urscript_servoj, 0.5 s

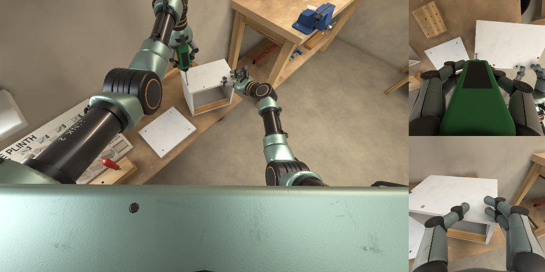R joints 20 -1 70 51 -38 30, 701 -110 221, 78 50 -38, 54 -84 2, 26, tips 0 -22 146, 12 20 146, -12 22 147. L joints 64 -15 39 -6 -102 124, 668 87 332, 3 -1 -100, 37 -93 2, 35, tips 0 26 144, 12 -26 146, -12 -26 146. Torso joints 841. Base. Camera 104 0 821, 43 0 -90, 1 -100 0
servoj([0.3499, -0.0242, 1.2143, 0.8858, -0.6699, 0.5289]) # right
rq_move(202) # right
set_thumb([0.000, -0.022, 0.146]) # right
set_index([0.012, 0.020, 0.146]) # right
set_middle([-0.012, 0.022, 0.147]) # right
servoj([1.1084, -0.2542, 0.6840, -0.1057, -1.7780, 2.1579]) # left
rq_move(185) # left
set_thumb([0.000, 0.026, 0.144]) # left
set_index([0.012, -0.026, 0.146]) # left
set_middle([-0.012, -0.026, 0.146]) # left
set_torso([0.841])
set_base([0.000, 0.000, 0.0000])

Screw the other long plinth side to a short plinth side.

servoj([0.3664, -0.0204, 1.1618, 0.8960, -0.6675, 0.5217]) # right
rq_move(196) # right
set_index([0.012, 0.021, 0.147]) # right
set_middle([-0.012, 0.026, 0.148]) # right
servoj([1.1212, -0.2476, 0.5811, -0.0995, -1.7044, 2.1510]) # left
rq_move(215) # left
set_thumb([0.000, -0.015, 0.121]) # left
set_index([0.012, 0.009, 0.131]) # left
set_middle([-0.012, 0.009, 0.130]) # left
set_torso([0.840])
set_base([0.000, 0.000, -0.0001])
